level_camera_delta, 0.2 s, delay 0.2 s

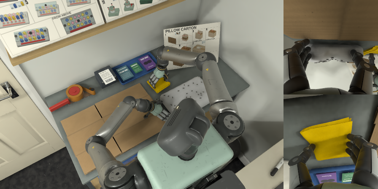R 127 1235 932, -5 100 -2, -86 -5 -51, 85, tips 0 -52 145, 23 50 146, 0 50 147, -23 50 147. L 155 1220 702, 65 71 29, -41 0 91, 110, tips 0 65 145, 23 -63 146, 0 -63 147, -23 -63 147. Camera 1258, 0 83 56, 100 -1 0

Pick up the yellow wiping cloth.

R500506499500500500478t500506500i500492500m500493500r500493500 L500500500500500500499t500500500i500500501m500499500r500499500
